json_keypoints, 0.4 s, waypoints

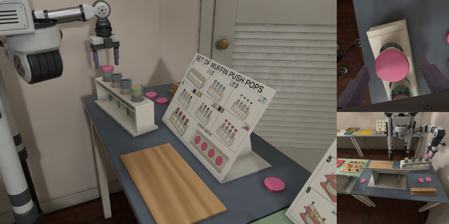R 521 313 190, 1 0 -100, 99 11 1, 78. Base. Camera 187 -840 550, 43 78 -45, 88 -48 0
{"arm": {"points": [520.7, 312.8, 309.8, 472.6, 307.5, 189.5, 570.0, 318.4, 190.0]}, "base": [0.0, 0.0, 0.000]}

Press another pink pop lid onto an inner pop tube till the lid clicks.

{"arm": {"points": [584.5, 309.8, 336.1, 536.3, 304.4, 215.9, 633.7, 315.4, 216.3]}, "base": [-0.1, -0.1, 0.000]}
